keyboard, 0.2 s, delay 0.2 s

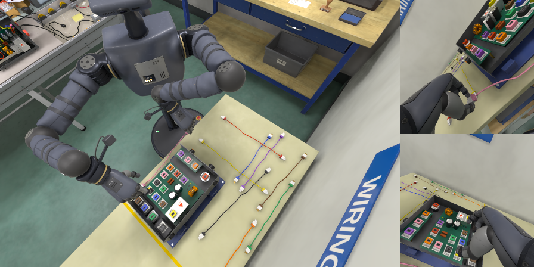R -248 629 122, 20 95 22, 72 0 -69, 40, tips 15 9 125, 15 84 125, 6 44 74, -10 40 66, -22 39 59. L -120 778 395, 18 98 7, -66 7 75, 5, tips 16 -32 124, 16 -58 125, 7 -45 62, -10 -43 56, -22 -42 50. Base. Camera 862, -7 90 43, 100 8 0

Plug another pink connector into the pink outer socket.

R> d17 f3 w10 q1 x1 L> a11 r39 s21 k2 e6 j1 x5
